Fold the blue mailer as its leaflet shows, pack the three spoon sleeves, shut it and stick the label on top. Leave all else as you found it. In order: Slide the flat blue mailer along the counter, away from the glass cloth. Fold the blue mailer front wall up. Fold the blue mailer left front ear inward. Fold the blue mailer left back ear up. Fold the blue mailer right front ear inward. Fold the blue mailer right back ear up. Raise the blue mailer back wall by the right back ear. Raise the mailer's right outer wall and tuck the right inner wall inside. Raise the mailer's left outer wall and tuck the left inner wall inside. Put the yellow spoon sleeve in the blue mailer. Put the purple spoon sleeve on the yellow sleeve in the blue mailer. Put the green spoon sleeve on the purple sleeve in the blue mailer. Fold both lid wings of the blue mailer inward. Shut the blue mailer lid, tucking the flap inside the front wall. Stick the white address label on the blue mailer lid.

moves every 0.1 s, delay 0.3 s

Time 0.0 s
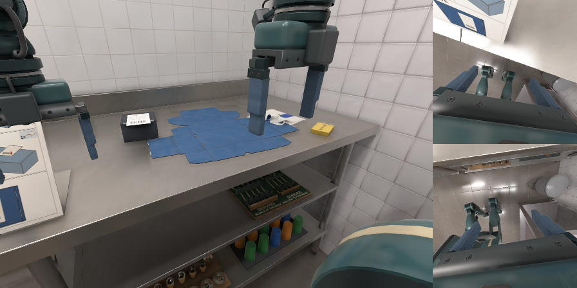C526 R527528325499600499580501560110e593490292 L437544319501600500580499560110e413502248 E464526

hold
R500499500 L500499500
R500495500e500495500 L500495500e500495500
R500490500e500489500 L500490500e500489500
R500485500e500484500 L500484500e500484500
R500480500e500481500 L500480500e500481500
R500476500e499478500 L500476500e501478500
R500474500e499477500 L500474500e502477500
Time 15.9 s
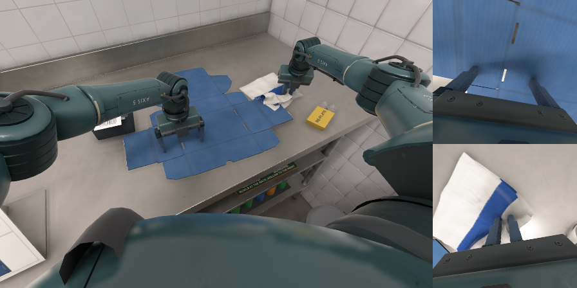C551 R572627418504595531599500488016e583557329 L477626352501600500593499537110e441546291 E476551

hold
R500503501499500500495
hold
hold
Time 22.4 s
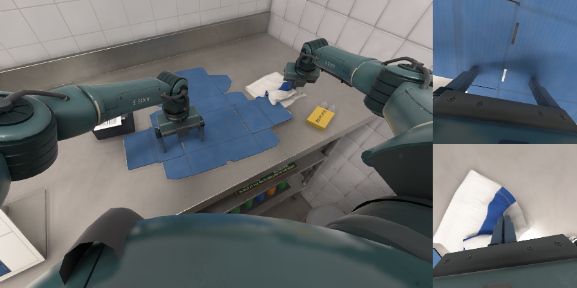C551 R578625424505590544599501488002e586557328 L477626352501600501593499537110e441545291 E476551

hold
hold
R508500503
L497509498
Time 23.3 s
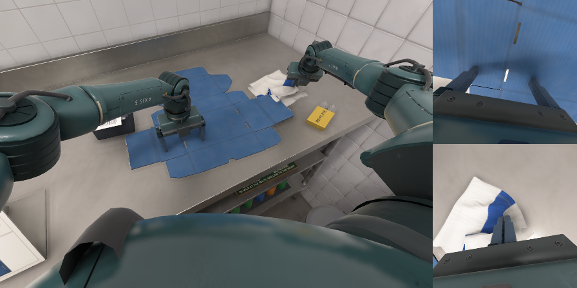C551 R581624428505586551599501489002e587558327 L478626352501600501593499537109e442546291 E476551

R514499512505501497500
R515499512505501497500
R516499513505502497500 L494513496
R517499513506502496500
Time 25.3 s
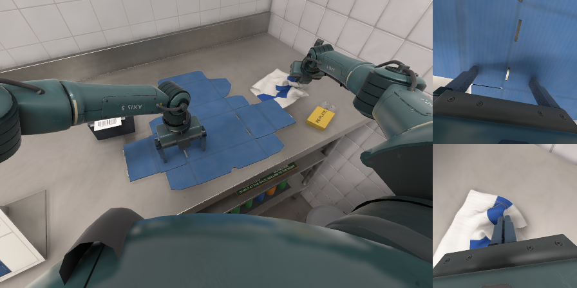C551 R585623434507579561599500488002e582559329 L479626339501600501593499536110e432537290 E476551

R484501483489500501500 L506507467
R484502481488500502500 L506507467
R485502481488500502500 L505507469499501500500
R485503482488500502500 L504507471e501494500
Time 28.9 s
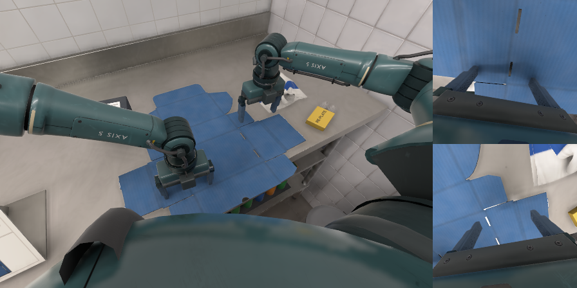C551 R532615368501600503592498540110e595552324 L484626313500600501594499535110e428528288 E476551

R495524496
R500519500
R500514500
hold
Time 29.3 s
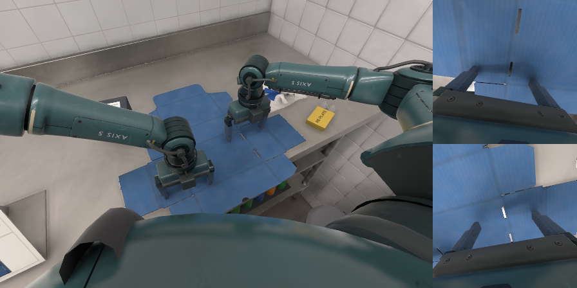C551 R524625359500600500589500545110e591557325 L484626313500600501594499535110e428528288 E476551

R501505501
hold
hold
R503504498500502499500 L500506495498502500500
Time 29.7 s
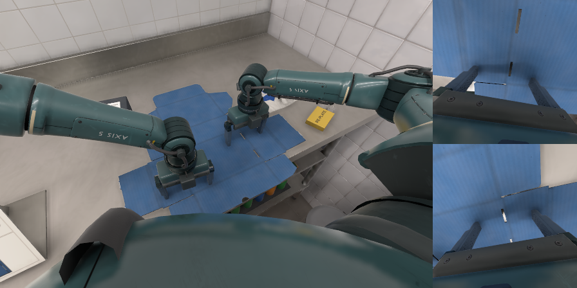C551 R524628359499600500589501545110e590558325 L484626314500600501594499535110e428528288 E476551

R505504494500504499500 L499506493498504500500
R508504490500505499500 L499505492499506500500
R509504488500506499500 L499505492499507501500
R509504488500505499500 L499505493499506500500
R508504490500504499500 L498506494499505500500
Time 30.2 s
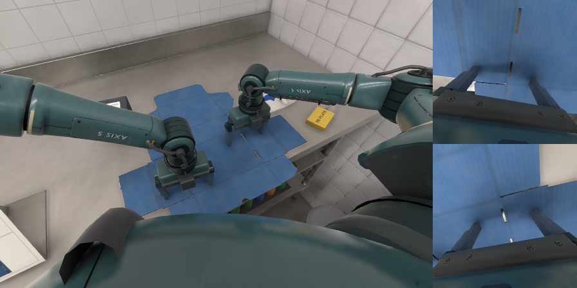C551 R525628357499600500590501543110e591558324 L484626313501600501594499533110e428528288 E476551

R506505493
hold
hold
R502504499499500499500
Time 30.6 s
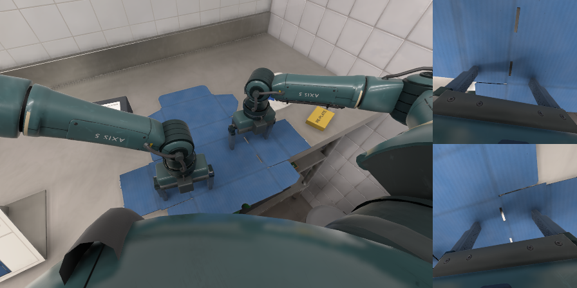C551 R528628353499600501593501536110e596557322 L484626311501600501596499527110e427528288 E476551

hold
R502505499 L499503498500501501493
R502507499 L499494497
R502509499 L500484496500498500481
L505480494502485499500
L510484490504470498484
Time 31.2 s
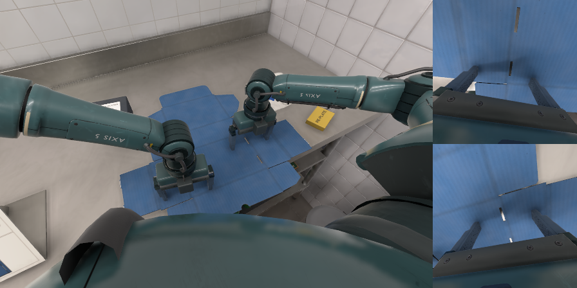C551 R528628353499600500593501536110e596557322 L484626311500600501597500526105e427527288 E476551

L515491486505462497500e511481499
L517496484505461497483
L517500482504461496500
L517501482504460495483
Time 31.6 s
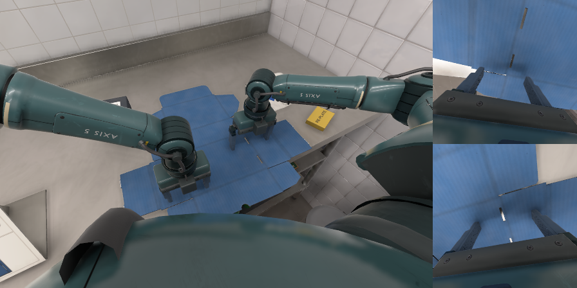C551 R528628353499600500593501536110e596558322 L487619307501600505586496552078e428520287 E476551

L517501481505460494500e506507503
L518500481505461493483e504514504
L518500482504460492500e507513504
L518501483504460491483e512511504
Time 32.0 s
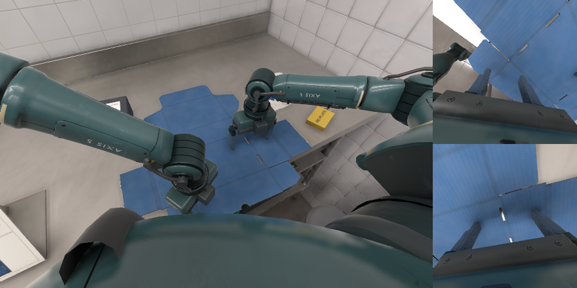C551 R528628353499600500593501536110e596557322 L494619299502599512545488589052e434518288 E476551

L517503482504461491500e509521505
L516506482504464491490e505535505
L513516486502477494500e505541504
Re500504499 L510526491501490497500e502544502
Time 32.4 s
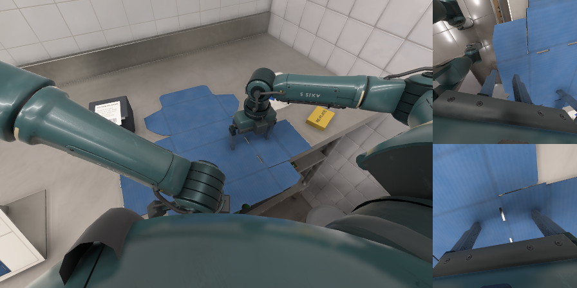C551 R528627353499600500593501536110e596557322 L501618291504598520489480597026e437524290 E476551

Re498499501 L504528497e498542498
L500525501e494537496
L497515506
L497503509
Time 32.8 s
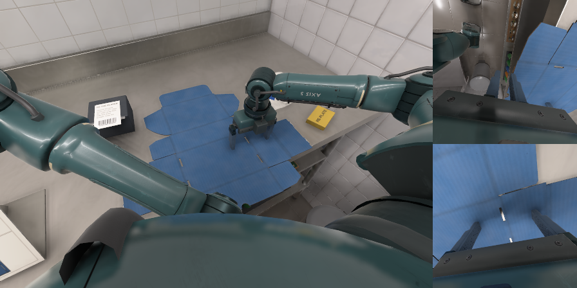C551 R528627353499600500593501536110e596557322 L505624286505597524462479590020e438537291 E476551

L496489510501500501500
L497480509503500502500
L496476510506500503500
L495476513507500503500
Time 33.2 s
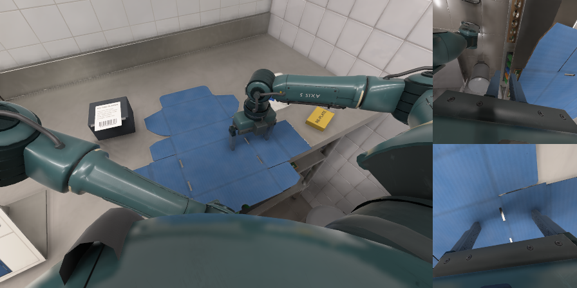C551 R528628353499600500593501536110e596557322 L505631288505597525461479590020e436547290 E476551

L494478518508500504500
L492481522509500504500
L491482524510500504500
L489484526508499504500
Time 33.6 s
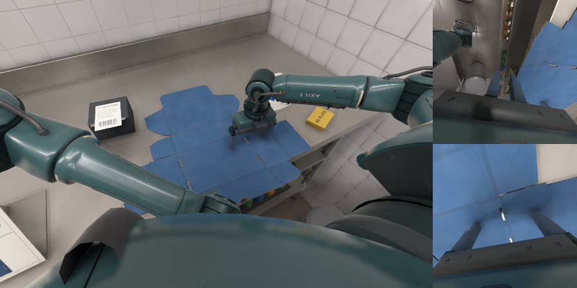C551 R528628353499600501593501535110e596557322 L503623291502595530462472588020e435541290 E476551

L488489528502499501500
L487495530494500497500
L487500529487500494500
L486502529484500493500
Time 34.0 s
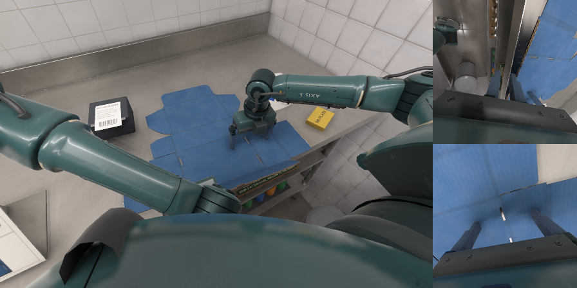C551 R528628354499600501594501535110e595557322 L499614299496591541464460584020e433534290 E476551

L488506526483500493500
L489510523484499493500
L492512518489499495500
L493513513493500497500
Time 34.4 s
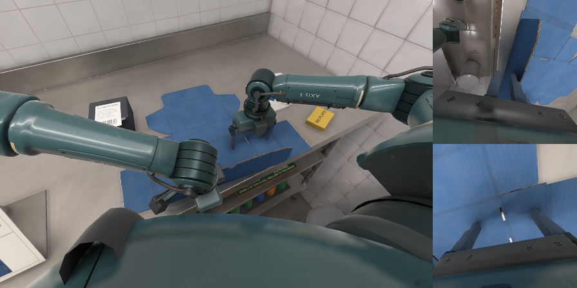C551 R528628354499600501594501535110e596557322 L495613309503596528462476589020e424534288 E476551

L496510507
L499504501
L503495490
L509487477501500501500
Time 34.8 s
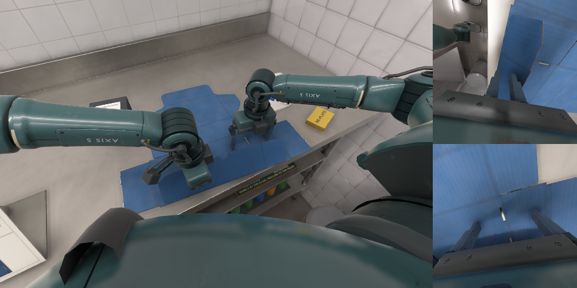C551 R528628354499600501594501535110e596557322 L492617317511599511461494592020e419539286 E476551

L515487465505500502500
L519492459507500503500
L518499463e518492506
L513504471
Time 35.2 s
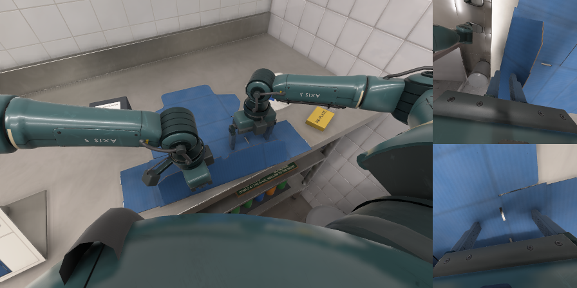C551 R528628354499600501594501535110e596557322 L494614310510599512461493592020e420536286 E476551

L507504484
L503502494500500500500
hold
hold
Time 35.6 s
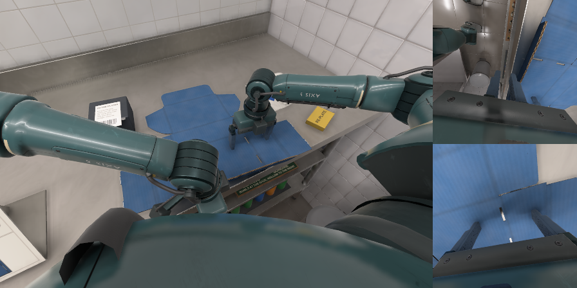C551 R528628354499600501594501535110e595557322 L500613298508598518461486591020e425533288 E476551

hold
hold
L500501501
L500501502
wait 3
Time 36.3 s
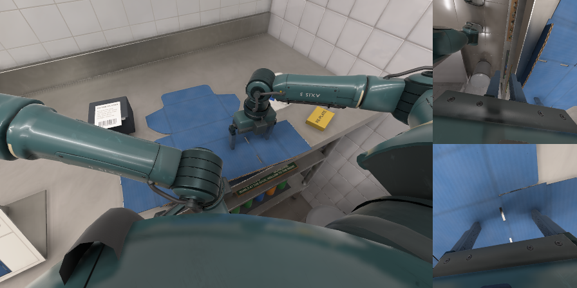C551 R528628354499600501594501535110e596557322 L501614296508598518461486591020e426534288 E476551

L489506496499500496500
L477511491498501492500
L466515487497502488500
L464516486497502487500
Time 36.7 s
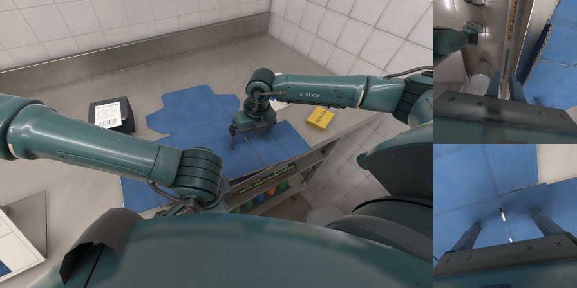C551 R528628354499600501594501535110e596557322 L500614296508598518461486591020e426534288 E476551

L467516487497502488500
L472513492498502490515
L479507509499501494500e477498481
L484503525499500498529
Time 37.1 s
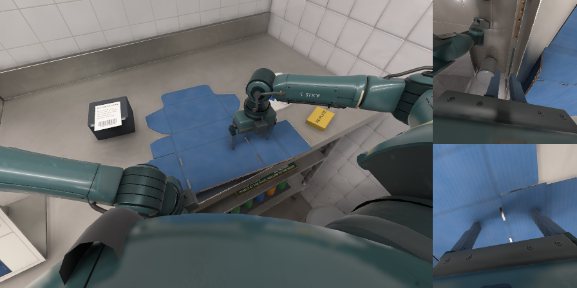C551 R528628354499600501594501535110e596557322 L485621290527595514462497592020e401540276 E476551

L488501532
L491501529500500500526
L500500524500500500500
L509500521500500501518
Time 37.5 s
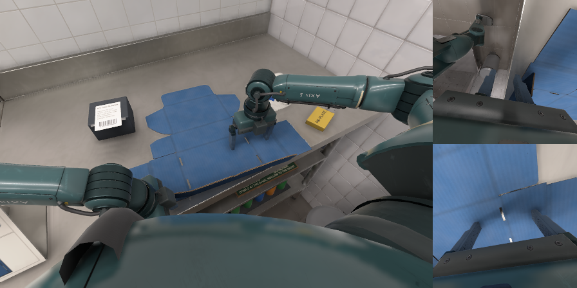C551 R528628354499600501594501535110e596557322 L478623296532594513463500593043e395540271 E476551

L518500519
L523500519500500500496
L526501517e524504517
L526501514500500500481e524503516
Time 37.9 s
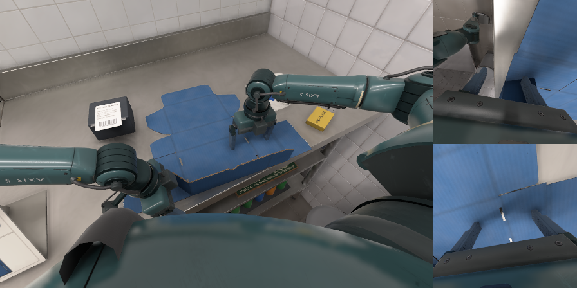C551 R528628354499600501594501535110e596557322 L480622306531594513463500593075e400539275 E476551

L522500510e519502512
L517500507500500500479e513501508
L514500507
L512501505500499500480
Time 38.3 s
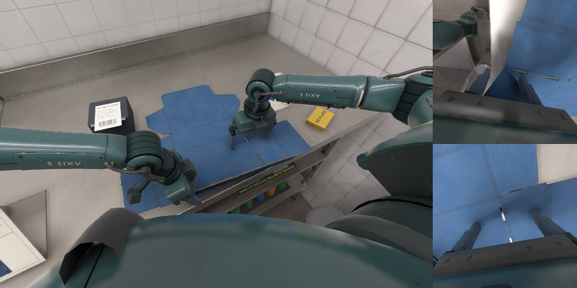C551 R528627354499600501593501536110e596557322 L490622311531594512463500593055e409540281 E476551

L507501504500499500500
L504500502500500500486
L502500501
hold
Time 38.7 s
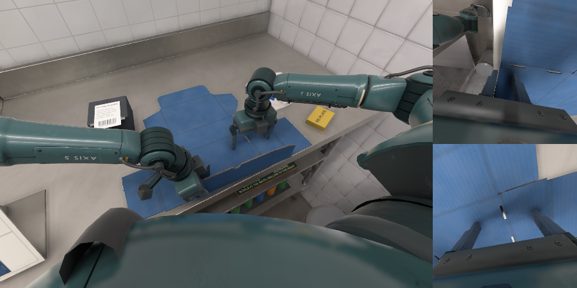C551 R528627353499600500593501537109e596557322 L494622313531594512462500593027e412540282 E476551

hold
L501500504501500499500
hold
L500499504501500499517
L498497504
L494494504501500500530
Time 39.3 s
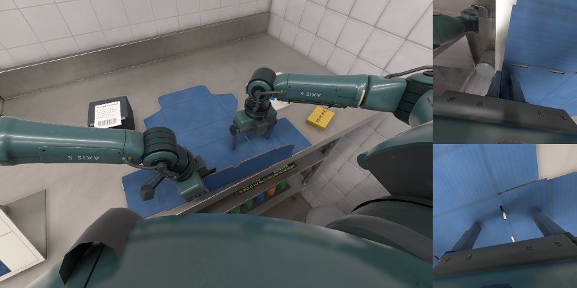C551 R529627354499600501593501536110e596557322 L495622312531594512463501593017e413541283 E476551

L486488501
L479483500
L479480498
L482478498
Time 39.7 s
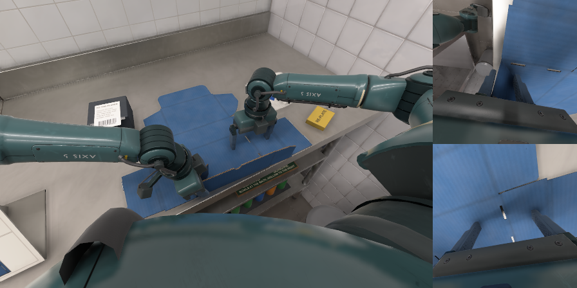C551 R528627353499600500593501536110e596557322 L492619313531594513463500593047e410539282 E476551

L482473500
L478471504500502500500
L474477513503516504500
L471486523507532509500
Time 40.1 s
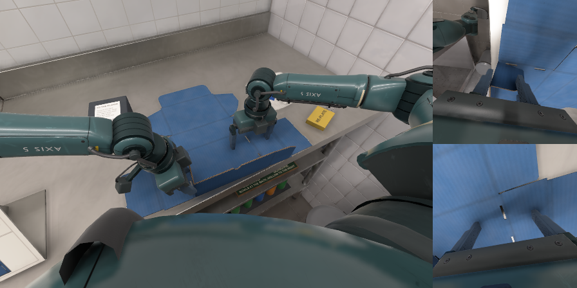C551 R528627353499600500593501536110e596557322 L485611312531594513463499593050e404534278 E476551

L471493530508540512500
L470497533508542512500
L472502534507543511500
L473508533506544511500
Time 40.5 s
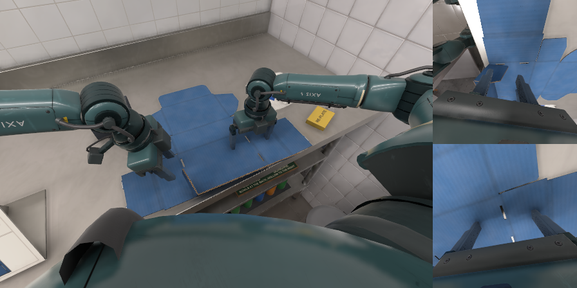C551 R528627353499600500593501535110e596557322 L474603318528595511491491599050e399529273 E476551

L477516532505544510500
L481524530504544510500
L485527527503544509500e522514515
Re499501500 L487527524502541509500e522514514
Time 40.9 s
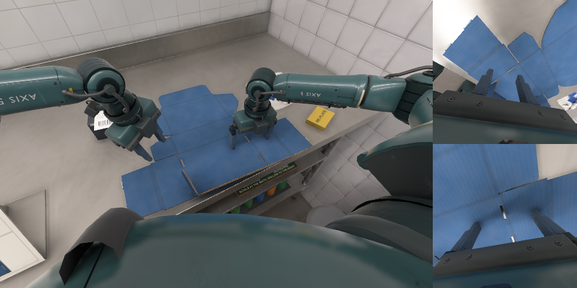C551 R528627353499600500593501535110e596557322 L463604332518598507551485584050e401531276 E476551

L490523521502527506500
L492519517
L495511510
L498505504500500500500
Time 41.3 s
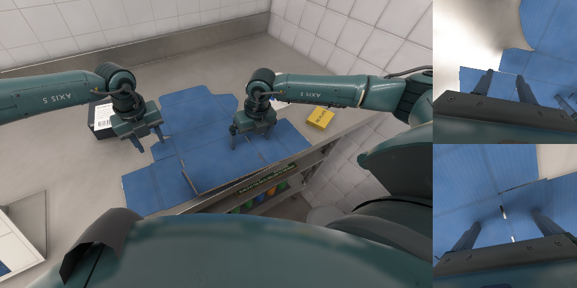C551 R528628353499600501593501535110e596557322 L457616343508600503592491539050e411540282 E476551

hold
hold
R501510498 L504510499500498500500
R501511498 L506519498500497500500
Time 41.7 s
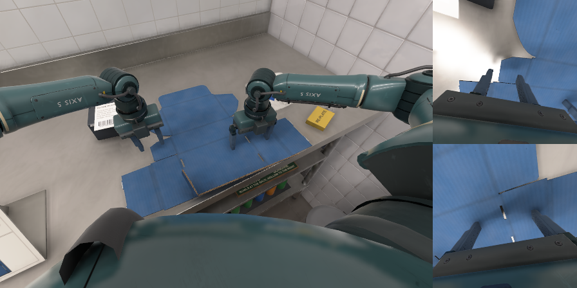C551 R528628353499600500593501535110e596557322 L455619346508600503592491537050e413542283 E476551

L507522497500497500500
L506516499500497500500
L508509502
L509504505
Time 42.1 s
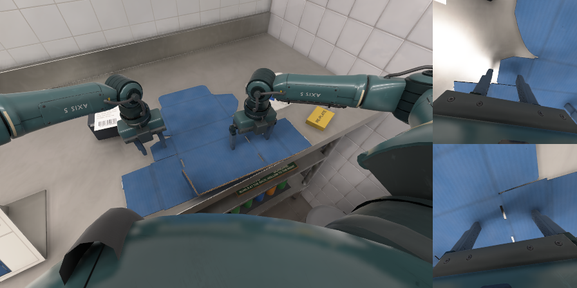C551 R528628354499600501593501535110e596557322 L457624345508600504591491540050e414545284 E476551

L508502504
hold
hold
L503501502
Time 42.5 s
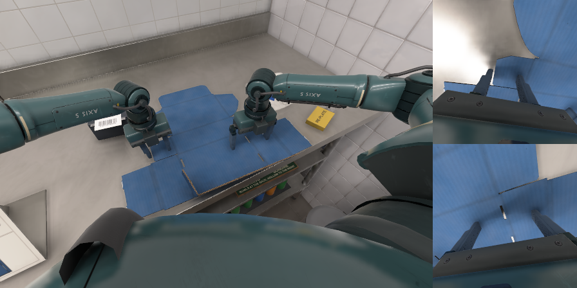C551 R528628354499600501593501535110e596557322 L460626345507600503591492542051e417546285 E476551

L504499503
L505494503
L505488503501500498500
L507482504502500496500
L510478505503501493500
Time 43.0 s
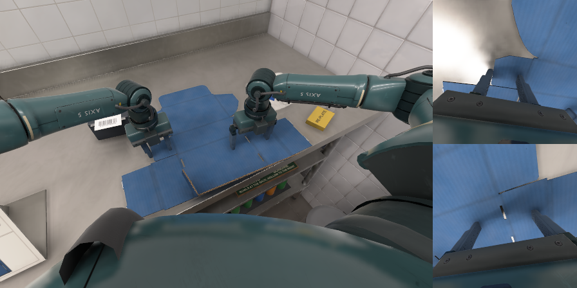C551 R528628354499600501594501535110e596557322 L460626346507600503591493542051e418546285 E476551

L514475507505501490500
L517475508506500487500
L520478509506500485500
L521481509506501485500
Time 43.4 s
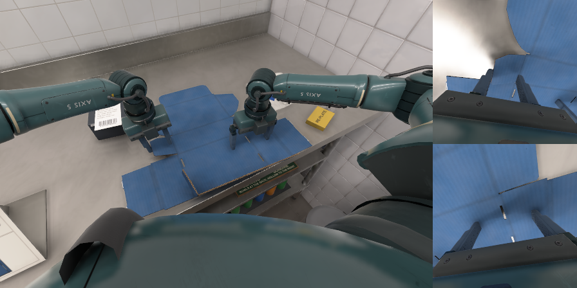C551 R528628354499600501594501535110e596557322 L462617347514599507590485541051e414542284 E476551

L513483505506501487500
L500487500505500489500
L482499493504500490500
L473512488503500492500
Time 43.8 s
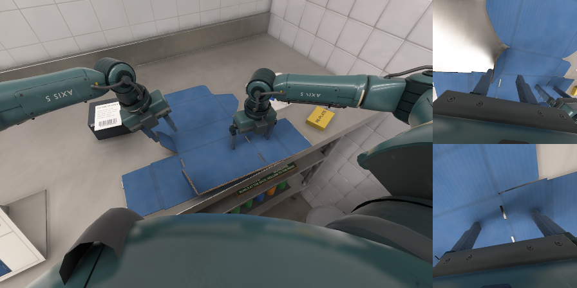C551 R528628354499600501594501535110e596557322 L468609349529595514586468539050e410542282 E476551

L479513491
hold
hold
hold
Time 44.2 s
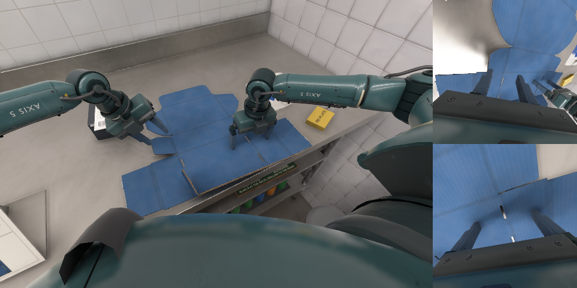C551 R529628354499600501594501535110e596557322 L460610345541589519581455537050e398546273 E476551

L492521498500500499500
L486538495501500498500
L491536497500500498500
L504516504
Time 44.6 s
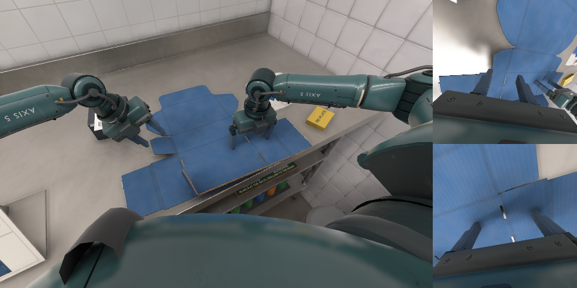C551 R528628354499600501594501535110e596557322 L460610345541589519581455537050e398546273 E476551

L515503508e511499510
L516497509
L516489509
L515482509
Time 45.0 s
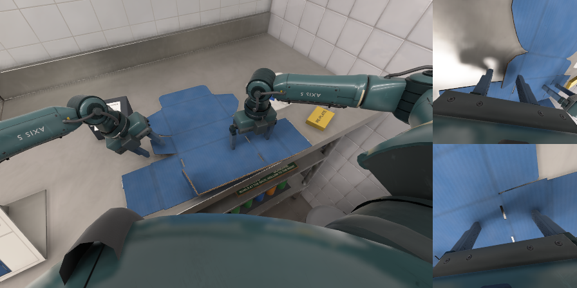C551 R528628354499600501594501535110e596557322 L458621345543588519580453537050e398553271 E476551

L518480509499500502500
L522483511498500504500
L524490512497500506500
L523497512497500507500
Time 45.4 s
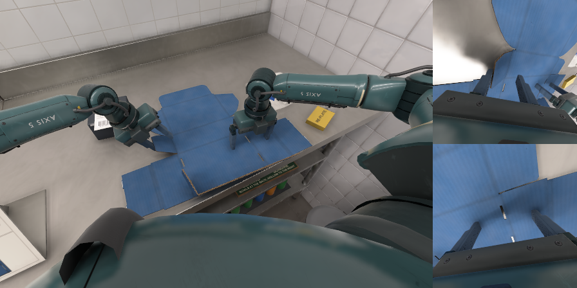C551 R528627354499600501594501535110e596557322 L466614348542589519581454537050e403549277 E476551

L523504512497500507500
L522509512498500506500
L521515511497500506500
L519520510496500507500
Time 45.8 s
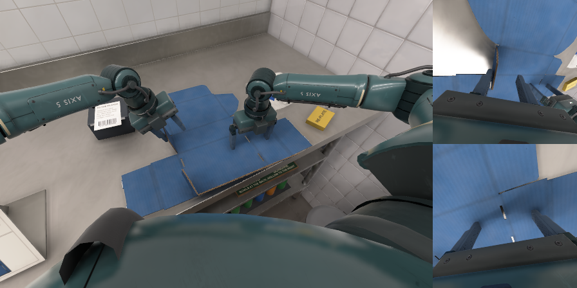C551 R528627354499600501594501535110e596557322 L475612353533593515585463539050e415545284 E476551

L516522509496500508500
L511521506497500509500
L506516504498500506500
L503512502
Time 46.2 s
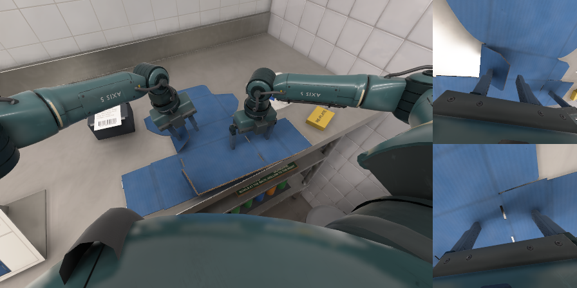C551 R528627354499600501594501535110e596557322 L483619356524597510588474540050e431548289 E476551

L501507502
hold
hold
L500501501
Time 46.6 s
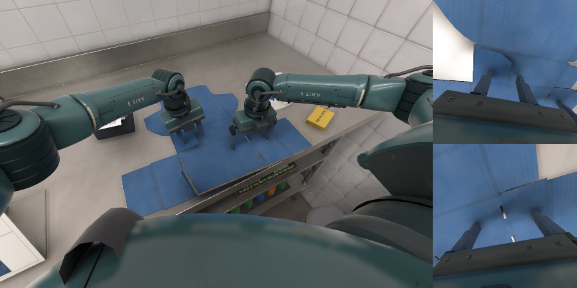C551 R528627354499600501594501535110e596557322 L485623357519598509589480541050e438550290 E476551

L498495500
L494487499500500500500
L487481496498500505500
L481482493495500510500
L475488490494500513500
